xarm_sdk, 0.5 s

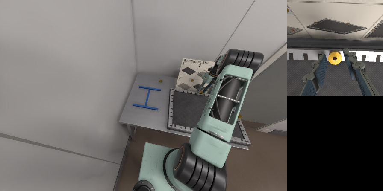R 625 -228 87, -1 0 -100, 28 -96 0, 39. Base. Head 12 52. Camera -7 150 716, 60 13 -79, 21 -98 0
arm.set_servo_cartesian([625.4, -227.7, 86.6, 180.0, 0.4, 16.2])
arm.set_gripper_position(241)
base.move(0.0, 0.0, 0.0)
head.move(12.0, 52.0)

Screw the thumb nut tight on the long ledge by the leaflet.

arm.set_servo_cartesian([625.4, -227.7, 86.6, 180.5, -0.1, 80.9])
base.move(0.1, 0.1, 0.0)
